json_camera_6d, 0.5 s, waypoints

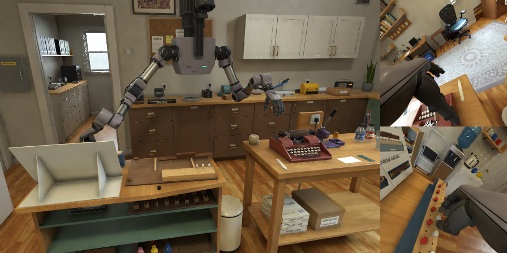R -589 131 1320, -2 95 31, -100 -2 -1, 19, tips 15 29 124, 22 63 126, 5 63 125, -12 41 61, -27 38 56. L 521 -97 1472, 1 95 30, -35 -28 90, 96, tips 15 12 123, 26 -105 124, 5 -106 125, -16 -106 122, -40 -102 103. Base. Camera 1478, -1 -95 -30
{"right": {"position": [-0.589, 0.131, 1.320], "rotation": [0.002, 0.307, -0.952, -1.000, -0.020, -0.008], "gripper": 0.019, "thumb": [0.015, 0.029, 0.124], "index": [0.022, 0.063, 0.126], "middle": [0.005, 0.063, 0.125], "ring": [-0.012, 0.041, 0.061], "little": [-0.027, 0.038, 0.056]}, "left": {"position": [0.521, -0.097, 1.472], "rotation": [-0.938, 0.108, -0.329, -0.346, -0.278, 0.896], "gripper": 0.096, "thumb": [0.015, 0.012, 0.123], "index": [0.026, -0.105, 0.124], "middle": [0.005, -0.106, 0.125], "ring": [-0.016, -0.106, 0.122], "little": [-0.040, -0.102, 0.103]}, "base": [0.000, 0.000, 0.000]}

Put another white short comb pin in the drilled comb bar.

{"right": {"position": [-0.494, 0.111, 1.296], "rotation": [0.298, 0.298, -0.907, -0.954, 0.075, -0.289], "gripper": 0.018, "thumb": [0.015, 0.031, 0.124], "index": [0.022, 0.064, 0.126], "middle": [0.005, 0.064, 0.125], "ring": [-0.011, 0.040, 0.066], "little": [-0.027, 0.037, 0.059]}, "left": {"position": [0.521, -0.097, 1.472], "rotation": [-0.938, 0.108, -0.329, -0.346, -0.278, 0.896], "gripper": 0.096, "thumb": [0.015, 0.012, 0.123], "index": [0.026, -0.105, 0.124], "middle": [0.005, -0.106, 0.125], "ring": [-0.016, -0.106, 0.122], "little": [-0.040, -0.102, 0.103]}, "base": [0.000, 0.000, 0.000]}
